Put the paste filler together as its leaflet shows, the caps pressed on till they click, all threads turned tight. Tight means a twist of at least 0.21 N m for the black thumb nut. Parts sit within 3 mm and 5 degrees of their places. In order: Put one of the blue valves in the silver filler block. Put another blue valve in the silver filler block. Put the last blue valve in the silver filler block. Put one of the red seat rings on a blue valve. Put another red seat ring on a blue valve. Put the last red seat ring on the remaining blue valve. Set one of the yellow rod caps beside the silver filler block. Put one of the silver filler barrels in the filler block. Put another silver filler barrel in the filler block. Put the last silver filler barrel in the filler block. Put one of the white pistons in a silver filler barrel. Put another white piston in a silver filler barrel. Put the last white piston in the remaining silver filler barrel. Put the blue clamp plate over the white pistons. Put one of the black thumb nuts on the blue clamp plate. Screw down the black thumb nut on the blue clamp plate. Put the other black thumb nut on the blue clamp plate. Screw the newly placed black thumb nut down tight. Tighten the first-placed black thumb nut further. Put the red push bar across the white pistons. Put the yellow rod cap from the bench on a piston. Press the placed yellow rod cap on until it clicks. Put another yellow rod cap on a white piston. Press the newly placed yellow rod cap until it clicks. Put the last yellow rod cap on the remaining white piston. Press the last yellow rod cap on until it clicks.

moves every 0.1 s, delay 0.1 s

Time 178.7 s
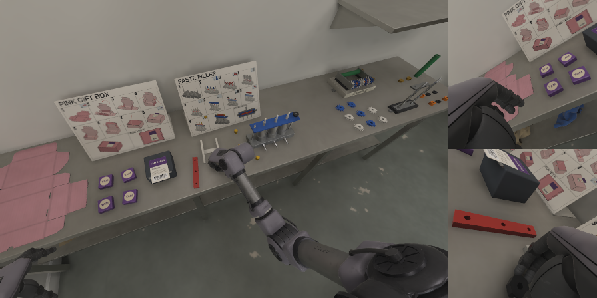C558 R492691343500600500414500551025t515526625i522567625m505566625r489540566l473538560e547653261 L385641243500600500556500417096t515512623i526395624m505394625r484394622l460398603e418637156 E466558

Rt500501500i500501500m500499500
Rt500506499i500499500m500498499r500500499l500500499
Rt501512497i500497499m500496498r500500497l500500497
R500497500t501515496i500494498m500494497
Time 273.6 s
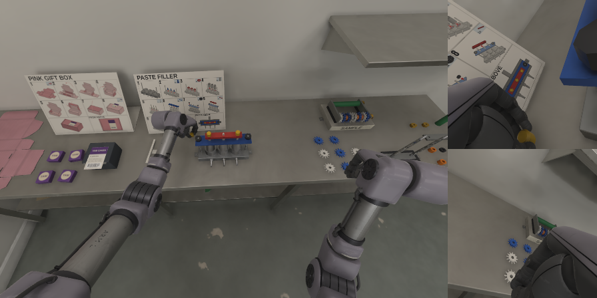C559 R600629306500600500531500595000t514539624i521549625m505549624r489541560l473538555e565638234 L459681383500600500439500421012t515467624i522440625m505440625r488458556l473461551e440628285 E518559

L504472498500501500500
L508464496
L515455492500503500500
L523451487499504500500
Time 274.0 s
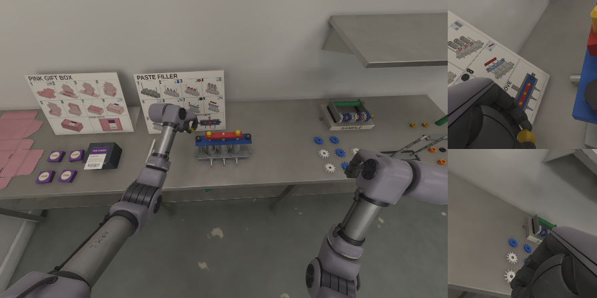C559 R600629306500600500531500595000t514539624i521549625m505549624r489541560l473538555e565638234 L463664381500600501437500422012t515467624i522440625m505440625r488458556l472461551e441629284 E518559

L532452483499505500500
Ri500502500 L539456480499506500500
L544462476498507500500
L546468475498507500500
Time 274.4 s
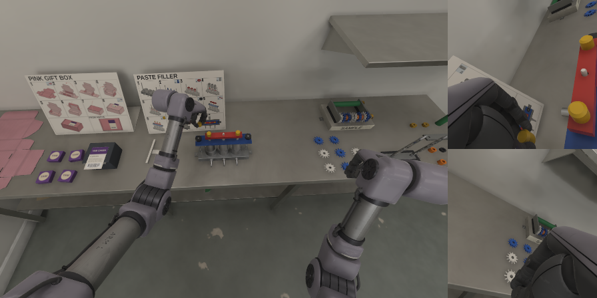C559 R600629306500600500531500595000t514539624i521549625m505549624r489541560l473538555e565638234 L479646372499600499431499428012t515467624i522440625m505440625r488458556l472461551e450629283 E518559

L546474476498507500500
L542482478498507500500
Ri500502500 L535490481499506500500
L527497485499504500500
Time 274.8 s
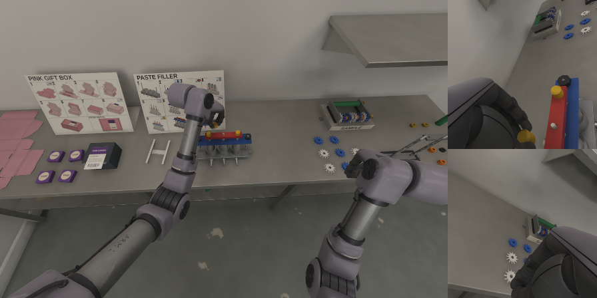C559 R600629306500600500531500595000t514539624i521549625m505549624r489541560l473538555e565638234 L494640364499600498425498434012t515467624i522440625m505440625r488458556l472461551e464627280 E518559

Ri500502500 L517504490
L508508496500501500500
Ri500502500 L502506499500501500500
L500503500
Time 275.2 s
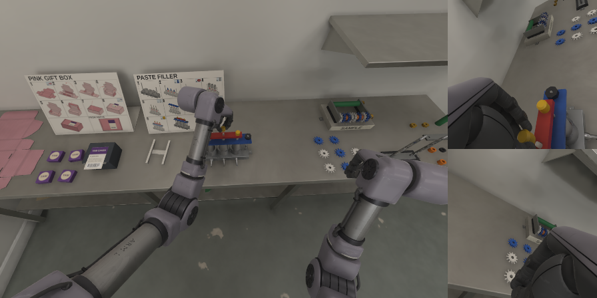C559 R600629306500600500531500595000t514539624i521549625m505549624r489541560l473538555e565638234 L499642361499600497423498436012t515467624i522440625m505440625r488458556l472461551e467628278 E518559

Ri500502500
hold
Ri500502500
L500502500
Ri500502500 L501505500
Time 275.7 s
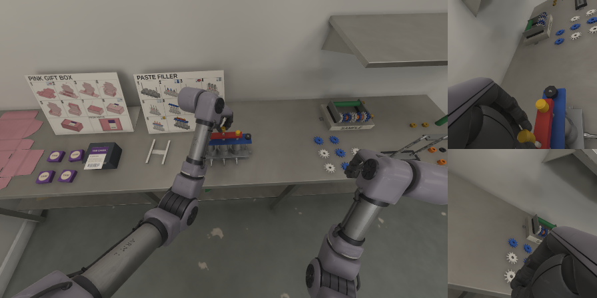C559 R600629306500600500531500595000t514539624i521549625m505549624r489541560l473538555e565638234 L499642361499600497423498436012t515467624i522440625m505440625r488458556l472461551e467628278 E518559

Ri500502500 L501506500500500501500
Ri500502500 L501506500
Ri500502500 L501506501
Ri500502500 L500506500
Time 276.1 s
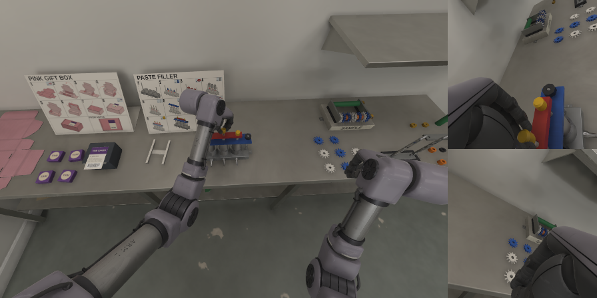C559 R600629306500600500531500595000t514539624i521549625m505549624r489541560l473538555e565638234 L500645361498600497423497436012t515467624i522440625m505440625r488458556l472461551e468628277 E518559

Ri500502500 L500506500
Ri500502500 L500505500
Ri500502500 L500505500
Ri500502500 L500504500
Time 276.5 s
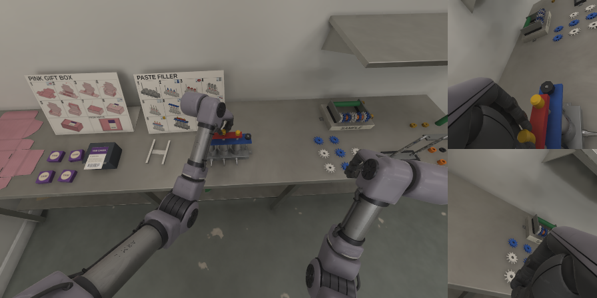C559 R600629306500600500531500595000t514539624i521549625m505549624r489541560l473538555e565638234 L500647361498600497423497436012t515467624i522440625m505440625r488458556l472461551e467629276 E518559

Ri500502500 L500505500
Ri500502500 L500505500
Ri500502500 L500504500
Ri500502500
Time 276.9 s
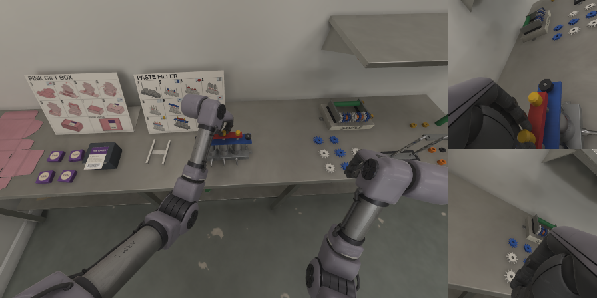C559 R600629306500600500531500595000t514539624i521549625m505549624r489541560l473538555e565638234 L500649361498600497423497436012t515467624i522440625m505440625r488458556l472461551e467630276 E518559

Ri500502500
Ri500502500
Ri500502500
Ri500502500 Lt501487496i500507498m500506498r500499500l500499500
Ri500502500 Lt500496499i500502499m500502499r500499500
Ri500502500 Lt500501500i500499500m500499500r500501500l500501500
Ri500502500 Lr500501500l500501500
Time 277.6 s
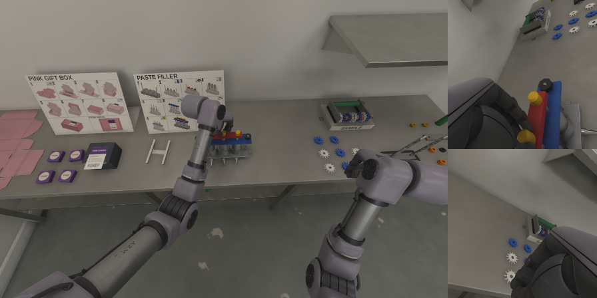C559 R600629306500600500531500595000t514539624i521549625m505549624r489541560l473538555e565638234 L500649361498600497423497436013t515468624i522439625m505439625r488457556l472460551e467630276 E518559

Ri500502500 Lt500501500i500499500m500499500
Ri500502500 Li500499500m500499500
Ri500502500 Lt500503500i500497500m500497500
Ri500502500 Li500496500m500496500
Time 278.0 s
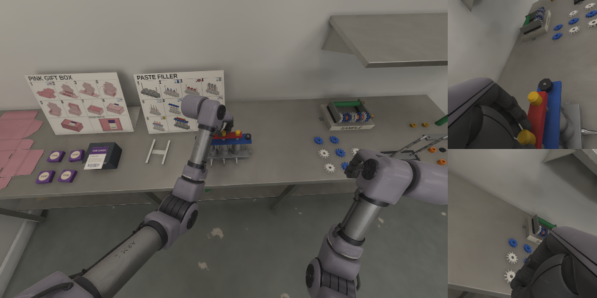C559 R600629306500600500531500595000t514539624i521549625m505549624r489541560l473538555e565638234 L500649361498600497423497436017t515469624i522437625m505437625r488458556l473461551e467630276 E518559

Ri500502500 Li500497500m500497500r500500501
Ri500502500 Lr500501505l500501504
Ri500502500 L500499500r500502506
Ri500502500 L500492500502500499500r500502506l500501505
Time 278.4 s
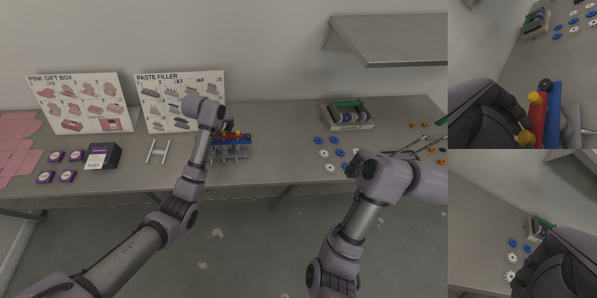C559 R600629306500600500531500595000t514539624i521549625m505549624r489541560l473538555e565638234 L500649361498600497423497436022t515472624i522434625m505434625r489459560l473462554e467630276 E518559

Ri500502500 L500486500503500498500r500501506l500500505
Ri500502500 L500488499l500500504
Ri500502500 L500493500t500498500i500502500m500502500l500500503
Ri500502500 L501496500t500495500i500505500m500505500
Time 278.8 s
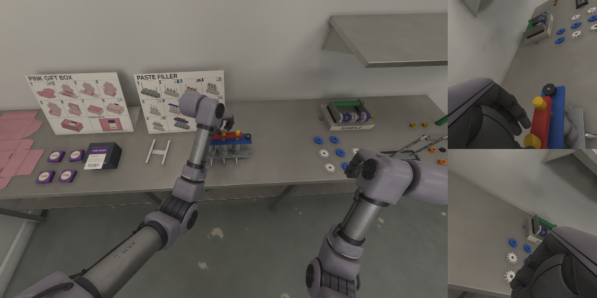C559 R600629306500600500531500595000t514539624i521549625m505549624r489541560l473538555e565638234 L500645361500600500423500436022t515472624i522434625m505434625r489460565l473462559e467630276 E518559

Ri500502500 L500497500
Ri500502500 Lt500496500i499505500m500505500
Ri500502500 L500500500t500496500i499505500m500505500
Ri500502500 L500502500t500496500i499505500m500505500
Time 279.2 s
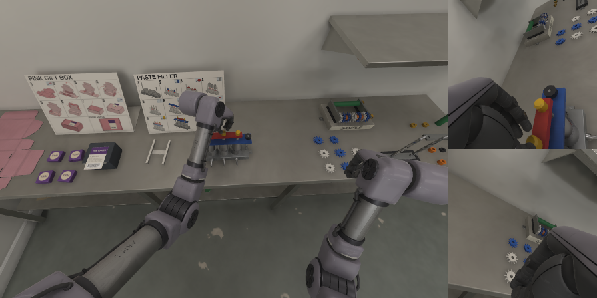C559 R600629306500600500531500595000t514539624i521549625m505549624r489541560l473538555e565638234 L500644361500600500423500436011t515466624i522440626m505441625r489460566l473462559e467629276 E518559

Ri500502500 L500503500t500496500i499506500m500505500
Ri500502500 L500504500t500496500i499506500m500505500
Ri500502500 L500505500t500496500i499506500m500505500
Ri500502500 L500506499t500496500m500504500
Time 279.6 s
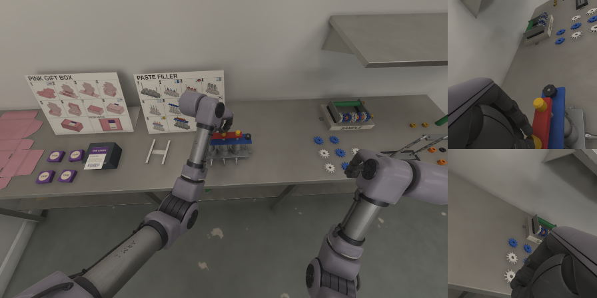C559 R600629306500600500531500595000t514539624i521549625m505549624r489541560l473538555e565638234 L500645361500600500423500436000t515461624i521447626m505447625r489460566l473462559e467630276 E518559

Ri500502500 L499507499t500496500
Ri500502500 L499509497t501495498i500505498m500501499
Ri500502500 L498512496t501493497i500506498m500502499r500500499l500500499
Ri500502500 L499513495l500500498
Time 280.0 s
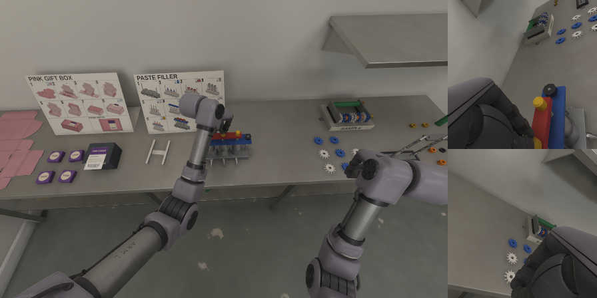C559 R599629301500600500532500595000t514539624i521549625m505549624r489541560l473538555e564639230 L500646357500600501423501436000t515460624i521449626m505451623r489460566l473462559e466631272 E518559

Ri500502500 L498514495r500499498
Ri500502500 L498515495
Ri500502500 L498516495
Ri500502500
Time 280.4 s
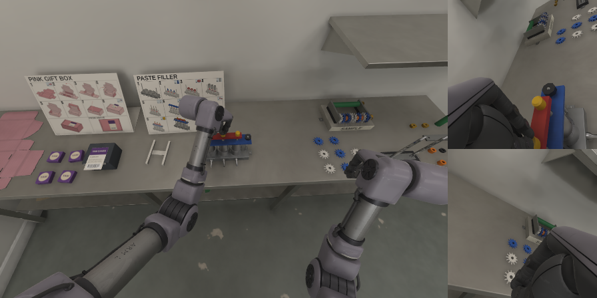C559 R599629301500600500532500595000t514539624i521549625m505549624r489541560l473538555e564639230 L500646357500600502423501436000t514460624i521449626m505452623r489459564l473462558e466631271 E518559

Ri500502500
Ri500502500
Ri500502500
Ri500502500 L499515495
Ri500502500 L499510497
Ri500502500 L499505498
Ri500502500 L500500499
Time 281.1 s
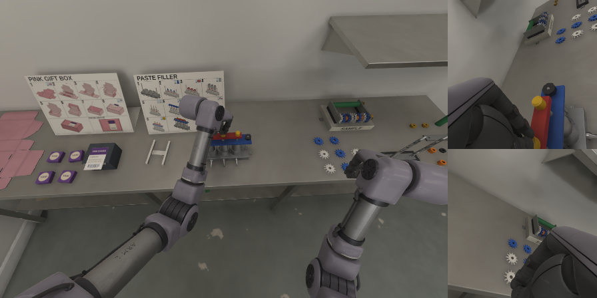C559 R599629301500600500532500595000t514539624i521549625m505549624r489541560l473538555e564639230 L500646357500600501423501436000t514460624i521449626m505452623r489459564l473462558e466631272 E518559

Ri500502500 L500495500t501494499i500504499m500499501
Ri500502500 L500488501t501503500i500495501m500491502
Ri500502500 L500481501t500517501i502481501m500478502r500501502l500500501
Ri500502500 L501472500t500525501i502474501m500474501l500500502
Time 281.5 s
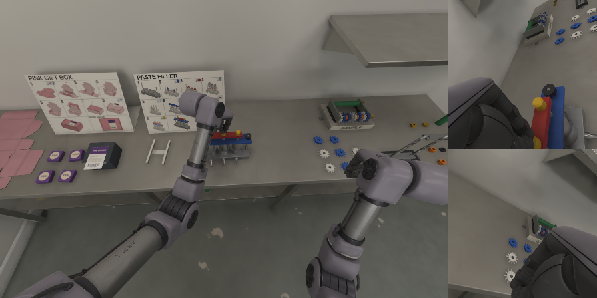C559 R600628306500600500531500595000t514539624i521549625m505549624r489541560l473538555e565638235 L500642361500600500423500436000t515461624i521449626m505447625r489459564l473462558e468628277 E518559

Ri500502500 L501464500t500522500i502480499m500478500
Ri500502500 L500457500i501485498r500500501
Ri500502500 L500454500
Ri500502500 L500460500
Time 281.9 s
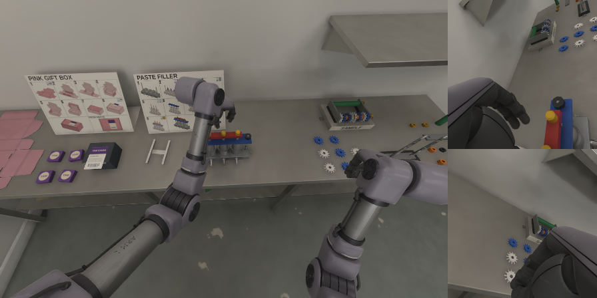C559 R600629306500600500531500595000t514539624i521549625m505549624r489541560l473538555e565638234 L500627361500600500423500436047t515484624i523424626m505421625r489460566l473462559e470621282 E518559

Ri500502500 L500468500
Ri500502500 L500481500
Ri500502500 L500491500
Ri500502500
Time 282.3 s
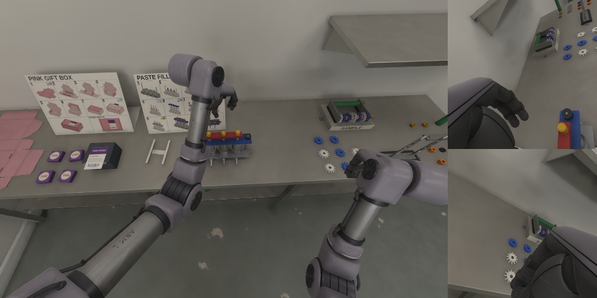C559 R600629306500600500531500595000t514539624i521549625m505549624r489541560l473538555e565638234 L500615361500600500423500436050t515486624i523421625m505421625r489460566l473462559e471617286 E518559

Ri500502500
Ri500502500
Ri500502500
Ri500503500
Rt500495500i501510501m500507501r500500502l500500501
Rt500483501i502523502m500518502r500499504l500499503
Rt500477500i503527500m500522501r500499505l500499505
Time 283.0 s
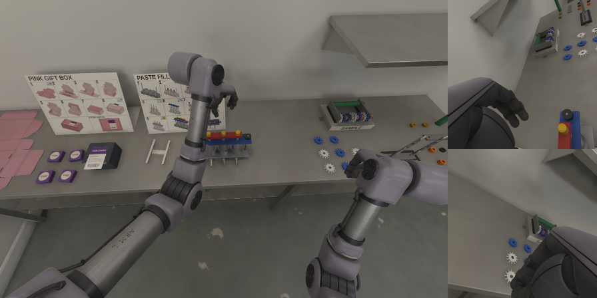C559 R600629306500600500531500595000t514537624i521553626m505552624r489541561l473538555e565638234 L500615361500600500423500436050t515486624i523421625m505421625r489460566l473462559e471616286 E518559

Rt500481500i502520499m500521500r500500504
Ri501511499r500500502
Rr500500501
Rt501499500i500501500
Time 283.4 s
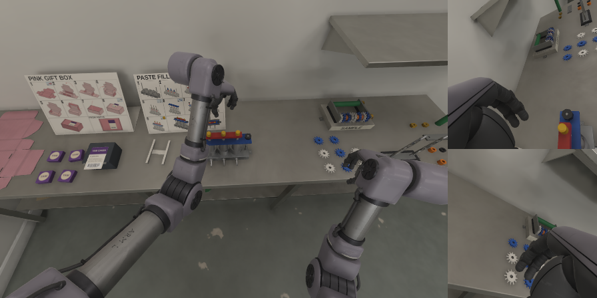C559 R600629306500600500531500595045t514516624i523577626m505576625r489540566l473538560e565638234 L500615361500600500423500436050t515486624i523421625m505421625r489460566l473462559e471616286 E518559

hold
Rt501501500
hold
Ri500499500
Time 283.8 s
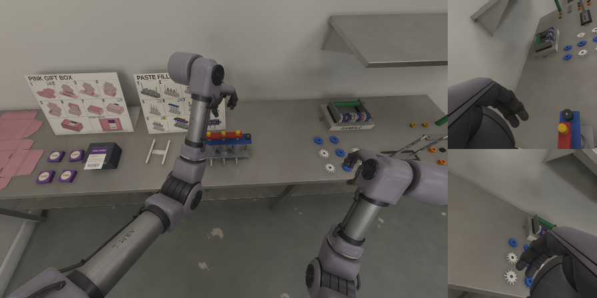C559 R600629306500600500531500595046t515516624i523578626m505576625r489540566l473538560e565638234 L500615361500600500423500436050t515486624i523421625m505421625r489460566l473462559e471616286 E518559

hold
hold
hold
hold
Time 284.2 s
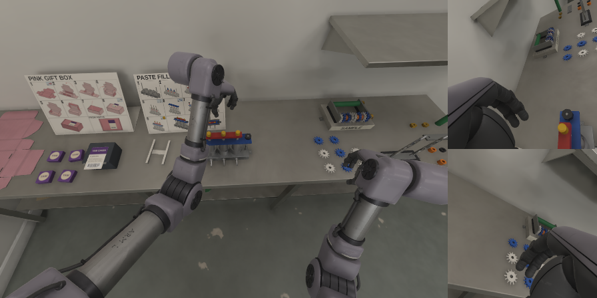C559 R600629306500600500531500595046t515516624i523577626m505576625r489540566l473538560e565638234 L500615361500600500423500436050t515486624i523421625m505421625r489460566l473462559e471616286 E518559

done
